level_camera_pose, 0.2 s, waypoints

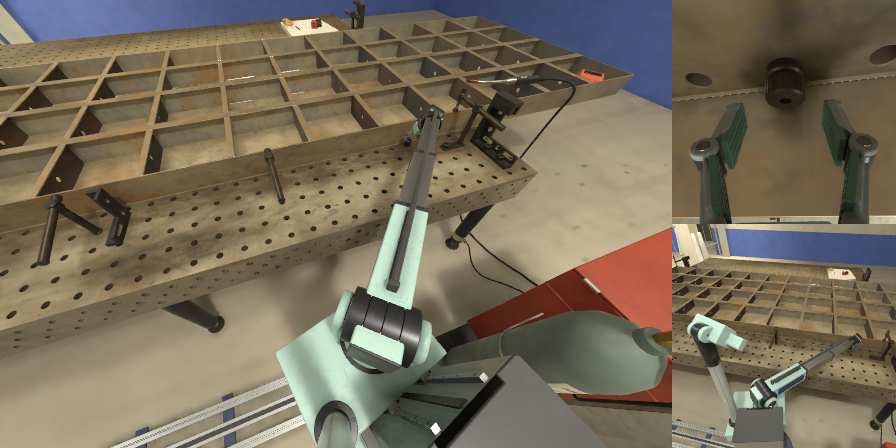R 435 750 1143, -10 85 51, -98 0 -19, 60. Base. Camera 823, 0 81 58, 100 0 0
R609687536490585551402500481060 B500500500

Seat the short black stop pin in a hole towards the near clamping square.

R609689536489585552402500480060
